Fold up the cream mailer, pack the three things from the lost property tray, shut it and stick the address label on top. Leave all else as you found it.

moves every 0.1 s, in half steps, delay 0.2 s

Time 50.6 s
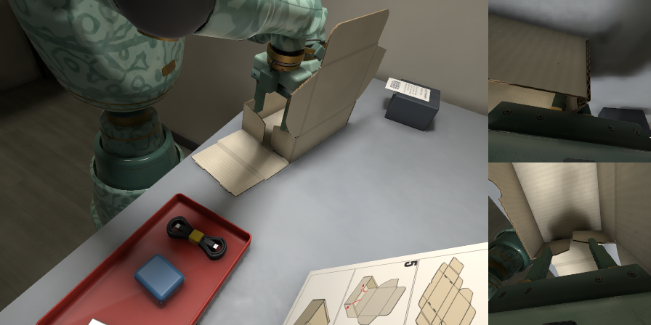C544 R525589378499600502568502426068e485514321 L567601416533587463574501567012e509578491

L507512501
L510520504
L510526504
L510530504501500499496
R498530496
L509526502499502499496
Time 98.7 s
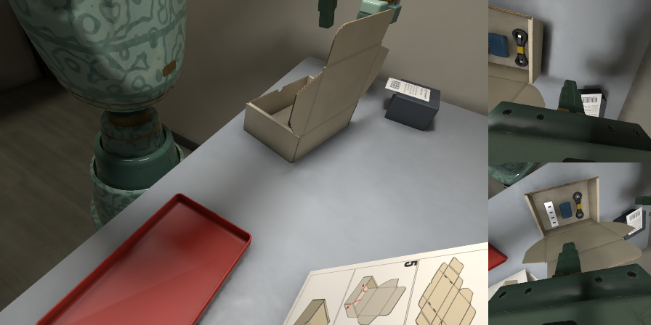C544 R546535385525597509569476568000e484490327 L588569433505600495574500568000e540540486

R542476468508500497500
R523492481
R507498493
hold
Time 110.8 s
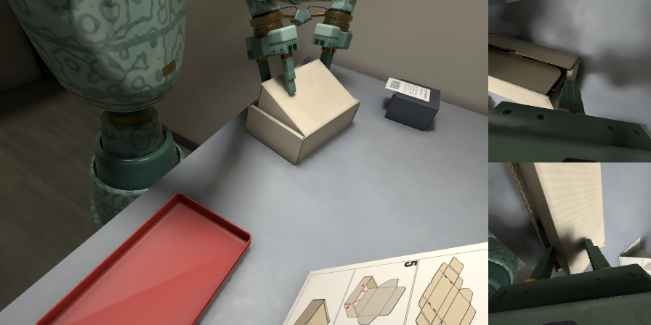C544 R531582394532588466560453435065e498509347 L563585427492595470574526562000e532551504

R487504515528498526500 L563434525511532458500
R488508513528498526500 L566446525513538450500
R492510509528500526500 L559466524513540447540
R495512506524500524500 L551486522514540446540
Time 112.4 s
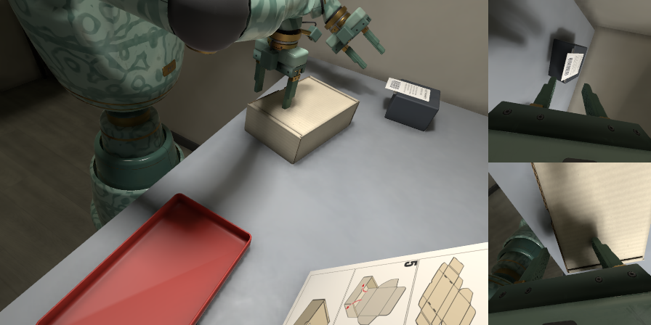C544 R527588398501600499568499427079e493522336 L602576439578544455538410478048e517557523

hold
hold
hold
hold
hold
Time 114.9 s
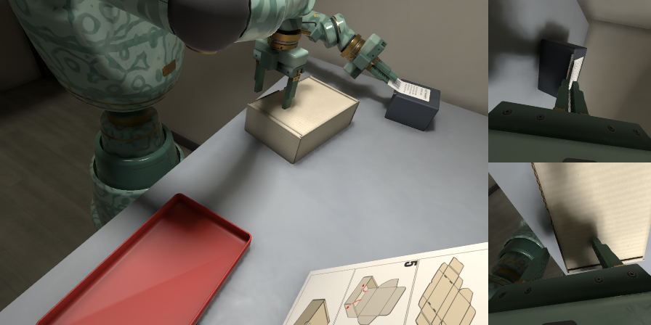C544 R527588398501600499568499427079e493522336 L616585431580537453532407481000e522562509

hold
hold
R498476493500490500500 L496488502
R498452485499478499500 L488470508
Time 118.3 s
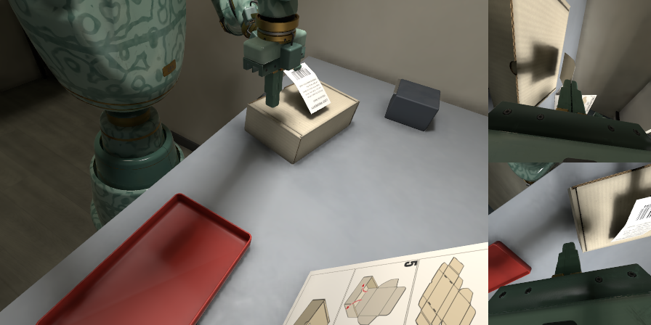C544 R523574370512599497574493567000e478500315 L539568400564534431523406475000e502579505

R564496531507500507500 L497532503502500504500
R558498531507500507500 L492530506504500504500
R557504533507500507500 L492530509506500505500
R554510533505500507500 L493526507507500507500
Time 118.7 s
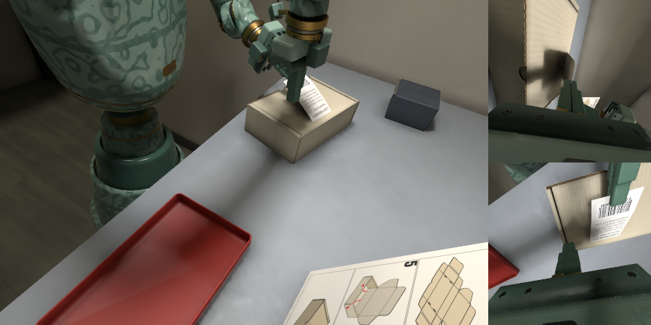C544 R537573376506600502574494567000e486502325 L539575400563536431524407474000e500579506

R550516535503500508500 L495522506507500507500
R539528538502498510500 L496516504
R530538538499498510500 L497510503
R518548525 L499506501
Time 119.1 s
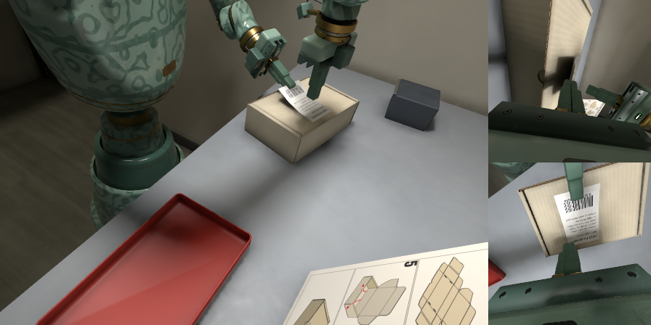C544 R548576383499600506574497567000e494506338 L538581401562542433528409469000e499579507

R506548508
R499538499
R499524499 L499498499500500500513
R500512500
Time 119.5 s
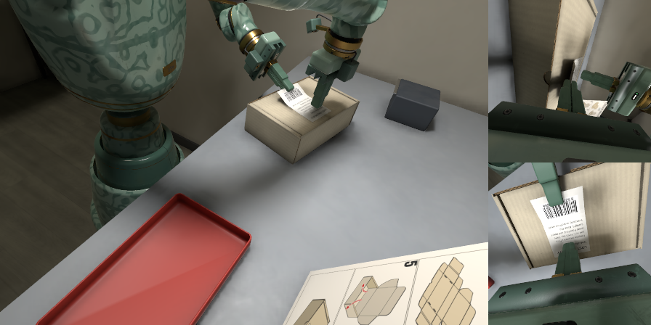C544 R551586387495600505574500568000e497513344 L538582401562542433528409469000e499580508

hold
hold
L499500501
L491496510504500504500
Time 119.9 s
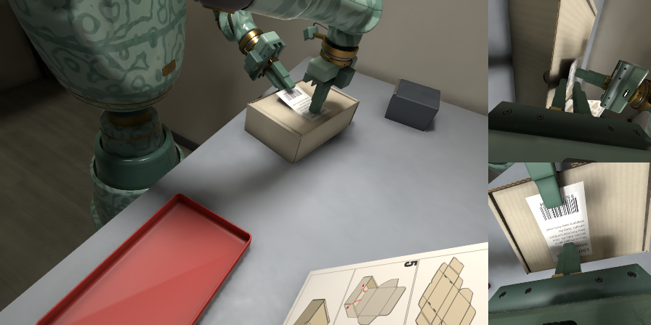C544 R551587387496600505574500568000e497513344 L538582401562542433528409469013e499580507

L484492518509500508500
L481488521513500512500
L490486526515500513500
L530478541512500511500
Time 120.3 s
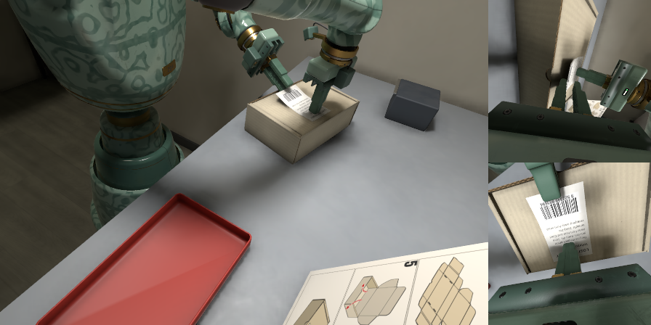C544 R551587387496600505574500568000e497513344 L535581404560547435532412465013e499579507

L576470559
L604466565497500500500
R500502500 L609468559493500496500
R493486507 L611466544491500492500
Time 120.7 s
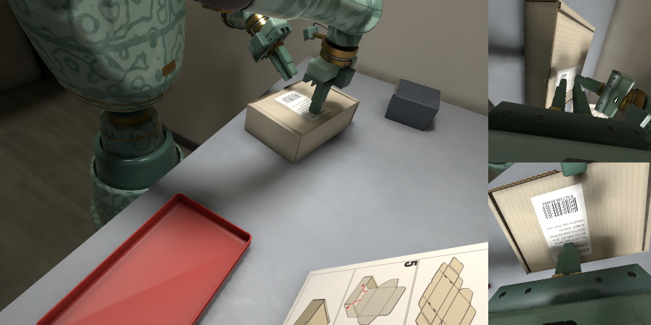C544 R551587387496600505574500568000e497513344 L545576414557555438537416460013e507570517

R484470518 L615460531490500488500
R472478528 L616454519488500486500
R466500534 L614452509487498488540
R476520524 L595460503490498491540
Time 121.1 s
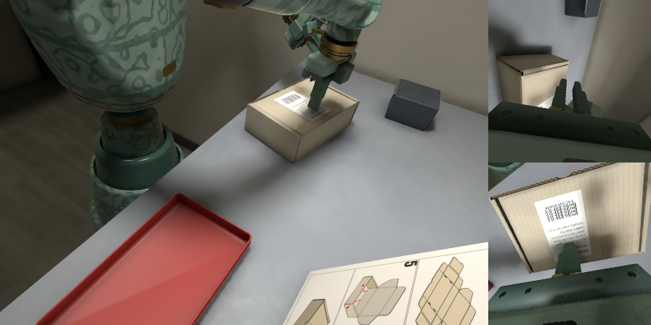C544 R549584390496600505574500568000e497510343 L569568422560547435531412466013e514558525

R491530510 L568472500491500492540
R497522503 L535484500496500496517
R497504503
R492484509
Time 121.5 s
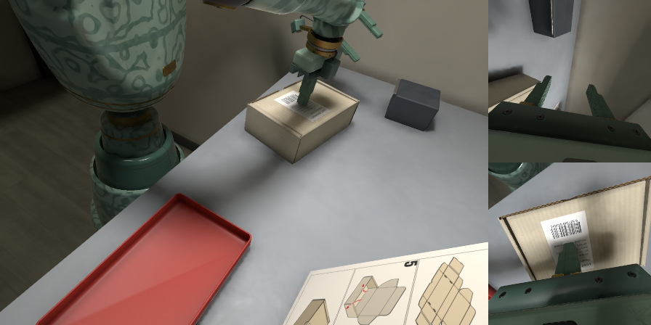C544 R545588394496600505574500568000e497513344 L587560423563538432526407473070e519555523

R484468515
R474476525
R468500533499500501500
R477522525
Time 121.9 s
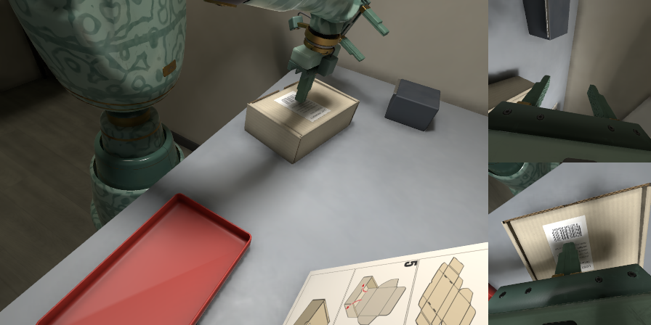C544 R542584397496600505574499568000e497510343 L588560423563538432526407473070e519555523

R491532510
R499522501
R499500499
R495466490
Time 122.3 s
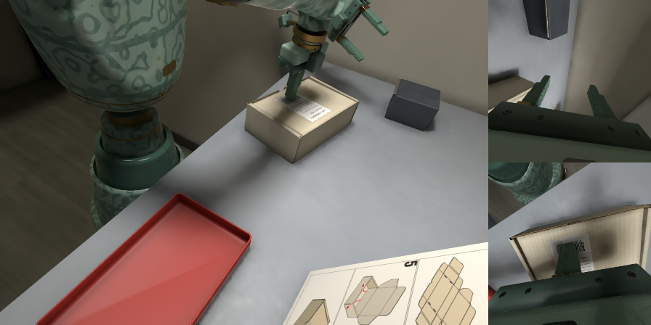C544 R539588401495600504574500568000e497512345 L588560423563538432526407473070e519555523

R490430478499500499540
R482420457496500496540e477450452
R473432438493500493540e469450442
R465446420491500492530e459450433
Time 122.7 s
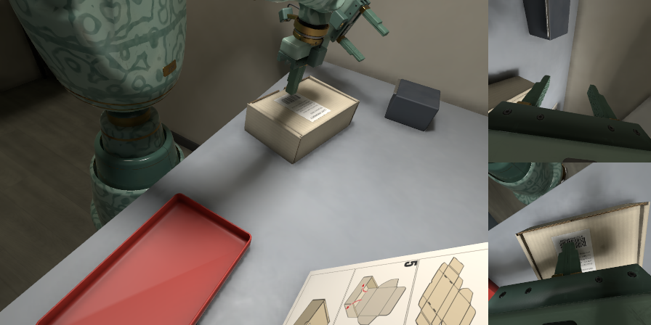C544 R537578398497600504574500568027e495505339 L588560423563538432526407473070e519555523

R462454411490500491500e450458427
R468466422490500493500e455466443
R476476443493500496500
R486488471
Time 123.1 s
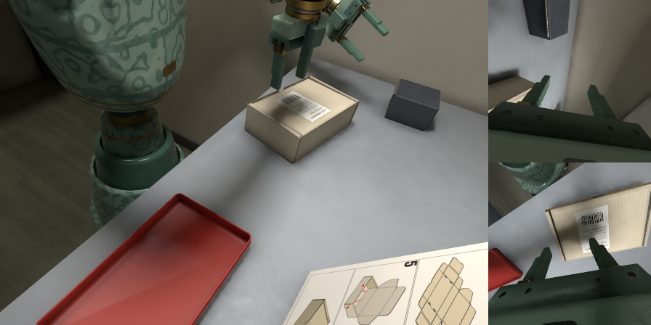C544 R530567381503600497574499568070e485496325 L588560423563538432526407473070e519555523

R495496490497500500500
hold
hold
hold
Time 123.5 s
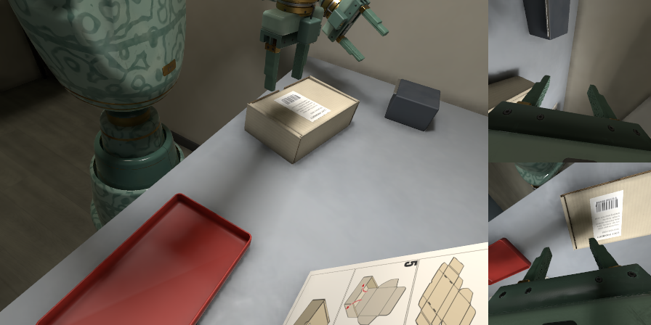C544 R528565376505600495573500568070e482494322 L588560423563538432526407473070e519555523

hold
hold
L499500499
hold
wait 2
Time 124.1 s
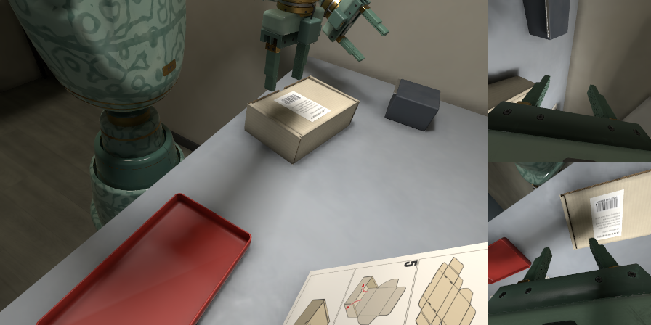C544 R528565376505600494574500568070e482494323 L588560423563538432526407473070e519555522

hold
hold
hold
hold
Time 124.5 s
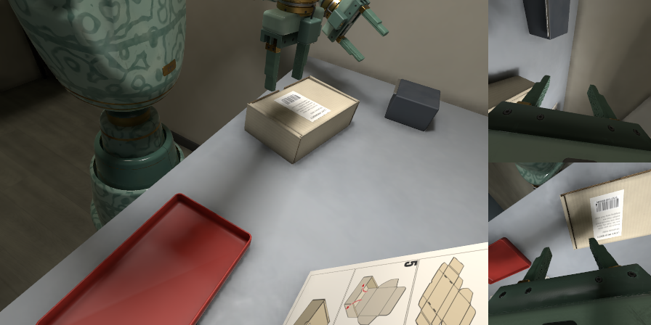C544 R528565376505600494574500568070e482494323 L587560423563538432526407473070e519555522

hold
hold
hold
hold
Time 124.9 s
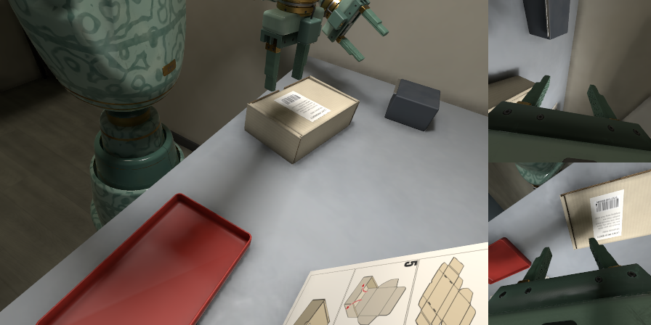C544 R528565376505600494574500568070e482494323 L587560423563538432526407473070e519555522

done
